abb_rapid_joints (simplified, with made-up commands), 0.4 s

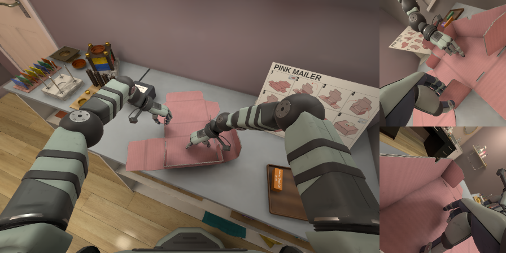R joints 94 6 21 71 -19 -25 -93, 512 -34 11, 9 2 -100, -9 100 1, 60, tips 13 -11 102, 13 86 105, 5 37 62, -9 34 55. L joints 82 13 73 31 50 -42 -144, 607 122 68, 4 1 -100, -9 100 0, 22, tips 13 -22 105, 17 -57 105, 3 -57 105, -10 -57 102. Torso joints 766. Base. Head 0 54. Camera 123 0 710, 58 0 -81, 0 -100 0
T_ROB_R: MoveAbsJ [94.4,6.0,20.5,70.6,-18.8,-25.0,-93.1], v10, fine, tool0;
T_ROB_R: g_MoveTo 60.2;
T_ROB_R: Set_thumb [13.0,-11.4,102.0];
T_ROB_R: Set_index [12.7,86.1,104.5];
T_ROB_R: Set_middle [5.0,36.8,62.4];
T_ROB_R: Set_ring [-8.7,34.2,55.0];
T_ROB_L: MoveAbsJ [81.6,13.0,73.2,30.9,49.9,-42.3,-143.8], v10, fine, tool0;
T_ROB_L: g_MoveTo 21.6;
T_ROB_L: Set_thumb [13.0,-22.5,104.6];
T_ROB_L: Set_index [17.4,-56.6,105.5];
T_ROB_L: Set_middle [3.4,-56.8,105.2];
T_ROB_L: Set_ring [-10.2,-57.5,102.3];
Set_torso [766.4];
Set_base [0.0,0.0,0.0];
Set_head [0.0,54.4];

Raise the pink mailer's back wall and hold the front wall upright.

T_ROB_R: MoveAbsJ [92.0,5.7,20.4,68.5,-18.4,-25.1,-93.2], v30, fine, tool0;
T_ROB_R: g_MoveTo 45.2;
T_ROB_R: Set_thumb [16.0,-6.2,103.0];
T_ROB_R: Set_index [12.5,74.0,106.7];
T_ROB_R: Set_middle [4.7,36.9,61.6];
T_ROB_R: Set_ring [-8.7,34.1,54.4];
T_ROB_L: MoveAbsJ [81.7,12.0,71.6,29.1,49.2,-44.1,-143.4], v20, fine, tool0;
T_ROB_L: g_MoveTo 10.8;
T_ROB_L: Set_thumb [13.0,-28.3,104.5];
T_ROB_L: Set_index [17.4,-49.5,105.5];
T_ROB_L: Set_middle [3.4,-50.7,105.2];
T_ROB_L: Set_ring [-10.2,-51.0,102.3];
Set_torso [765.3];
Set_base [0.0,-0.2,0.0];
